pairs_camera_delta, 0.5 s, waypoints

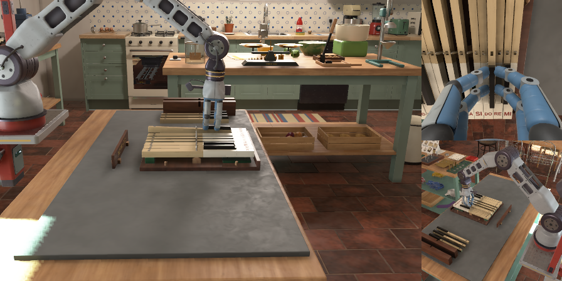R 2 -49 1389, -7 95 31, -5 -31 95, 5, tips 18 -10 146, 18 11 146, -18 10 146, -18 -10 146. Base. Camera 1286, 1 -95 -31

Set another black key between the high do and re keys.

position x=-1 y=+5 z=+2 rotation rx=+0.2 ry=+0.6 rz=-2.0 grip=-5 thumb thumb_x=+0 thumb_y=+13 thumb_z=-6 index index_x=+0 index_y=-19 index_z=-9 middle middle_x=+0 middle_y=-20 middle_z=-10 ring ring_x=+0 ring_y=+19 ring_z=-9 | base forward=+0 left=+0 turn_left=+0.0
